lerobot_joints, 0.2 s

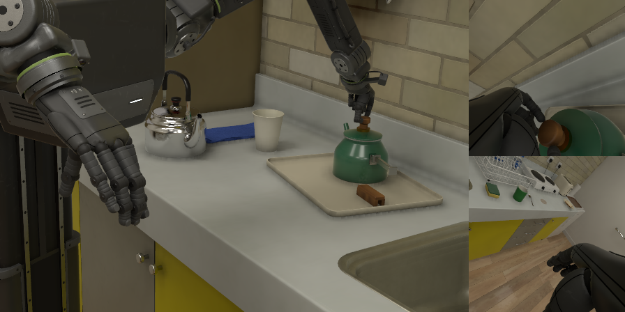R joints 24 90 -3 119 -98 76 -150, 448 -387 336, 0 0 -100, 100 0 0, 81, tips 13 -10 103, 18 89 104, 3 90 105, -11 90 102, -24 88 86. L joints -35 128 -50 86 93 -16 111, 262 740 140, 0 1 -100, 10 -99 -1, 21, tips 14 -16 90, 14 -63 91, 6 -36 62, -8 -34 55, -18 -33 50. Torso joints 848. Base. Camera 946 -930 626, -50 80 -31, 84 54 4
{"right_j1.pos": 24.1, "right_j2.pos": 89.7, "right_j3.pos": -3.1, "right_j4.pos": 119.4, "right_j5.pos": -98.2, "right_j6.pos": 76.3, "right_j7.pos": -149.6, "right_grip.pos": 100, "right_thumb_x.pos": 12.5, "right_thumb_y.pos": -10.4, "right_thumb_z.pos": 103.3, "right_index_x.pos": 17.7, "right_index_y.pos": 89.0, "right_index_z.pos": 104.3, "right_middle_x.pos": 3.3, "right_middle_y.pos": 89.6, "right_middle_z.pos": 105.3, "right_ring_x.pos": -10.5, "right_ring_y.pos": 89.9, "right_ring_z.pos": 102.2, "right_little_x.pos": -23.7, "right_little_y.pos": 87.8, "right_little_z.pos": 85.8, "left_j1.pos": -34.7, "left_j2.pos": 128.2, "left_j3.pos": -49.8, "left_j4.pos": 85.8, "left_j5.pos": 93.5, "left_j6.pos": -16.5, "left_j7.pos": 111.3, "left_grip.pos": 26, "left_thumb_x.pos": 13.6, "left_thumb_y.pos": -15.9, "left_thumb_z.pos": 90.4, "left_index_x.pos": 13.5, "left_index_y.pos": -62.9, "left_index_z.pos": 91.2, "left_middle_x.pos": 5.7, "left_middle_y.pos": -36.1, "left_middle_z.pos": 61.9, "left_ring_x.pos": -8.4, "left_ring_y.pos": -33.7, "left_ring_z.pos": 55.1, "left_little_x.pos": -18.1, "left_little_y.pos": -33.1, "left_little_z.pos": 49.8, "t1.pos": 848.4, "forward.pos": 0.0, "left.pos": 0.0, "turn_left.pos": 0.0}

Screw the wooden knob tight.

{"right_j1.pos": 24.7, "right_j2.pos": 88.7, "right_j3.pos": -3.0, "right_j4.pos": 119.3, "right_j5.pos": -98.7, "right_j6.pos": 77.4, "right_j7.pos": -149.7, "right_grip.pos": 100, "right_thumb_x.pos": 12.5, "right_thumb_y.pos": -10.3, "right_thumb_z.pos": 103.3, "right_index_x.pos": 17.8, "right_index_y.pos": 89.0, "right_index_z.pos": 104.3, "right_middle_x.pos": 3.3, "right_middle_y.pos": 89.6, "right_middle_z.pos": 105.3, "right_ring_x.pos": -10.6, "right_ring_y.pos": 89.9, "right_ring_z.pos": 102.2, "right_little_x.pos": -23.7, "right_little_y.pos": 87.8, "right_little_z.pos": 85.8, "left_j1.pos": -38.2, "left_j2.pos": 125.0, "left_j3.pos": -39.5, "left_j4.pos": 77.2, "left_j5.pos": 110.9, "left_j6.pos": -39.0, "left_j7.pos": 112.5, "left_grip.pos": 26, "left_thumb_x.pos": 13.6, "left_thumb_y.pos": -15.9, "left_thumb_z.pos": 90.4, "left_index_x.pos": 13.3, "left_index_y.pos": -63.0, "left_index_z.pos": 91.2, "left_middle_x.pos": 5.7, "left_middle_y.pos": -36.1, "left_middle_z.pos": 62.0, "left_ring_x.pos": -8.5, "left_ring_y.pos": -33.7, "left_ring_z.pos": 55.1, "left_little_x.pos": -18.0, "left_little_y.pos": -33.1, "left_little_z.pos": 49.9, "t1.pos": 848.2, "forward.pos": 0.0, "left.pos": 0.0, "turn_left.pos": 0.0}
